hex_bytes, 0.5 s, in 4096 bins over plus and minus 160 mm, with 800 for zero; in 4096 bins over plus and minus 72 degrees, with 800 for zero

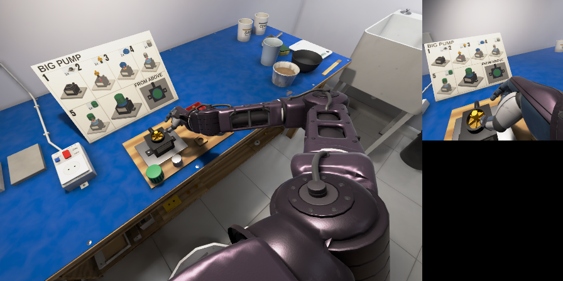R -149 449 404, -75 66 -6, -9 -1 100, 21, tips 12 15 104, 13 63 105, 6 36 61, -9 34 52, -19 34 48. Base. Camera 580, 0 80 60, 100 0 0

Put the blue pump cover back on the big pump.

5D38FE5988B967E671BE080080080080080080080080A80C8017FC82280C7EE817800800800
